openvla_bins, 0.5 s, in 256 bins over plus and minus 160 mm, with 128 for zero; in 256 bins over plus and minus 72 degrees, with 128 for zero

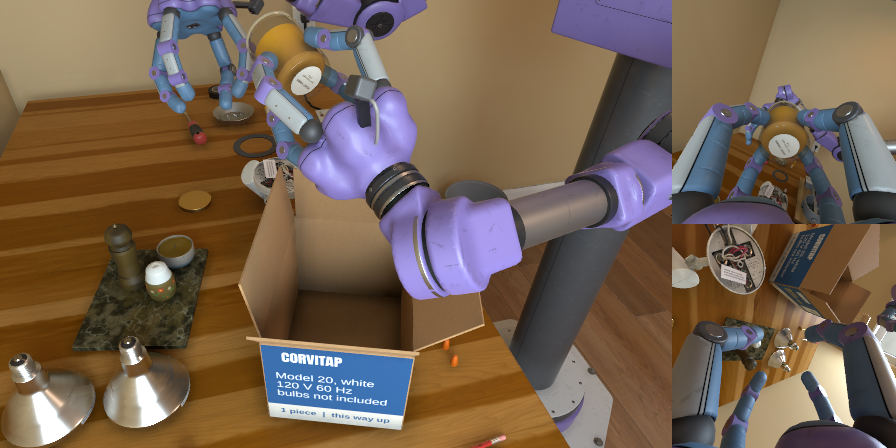R -204 -205 802, 17 98 3, -32 9 -94, 86, tips 0 -53 179, 53 0 179, 0 53 179, -53 0 179. L -43 -176 579, -53 -74 41, 51 -66 -54, 61, tips 0 39 177, 39 -1 177, 1 -42 178, -42 -1 178. Camera 678, 1 -77 -64

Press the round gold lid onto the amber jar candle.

89 166 213 158 155 144 113 128 128 128 128 128 128 128 128 128 128 128 128 128 128 128 128 128 128 61 128 128 128 128 129 129 127 128 128 128 128 128
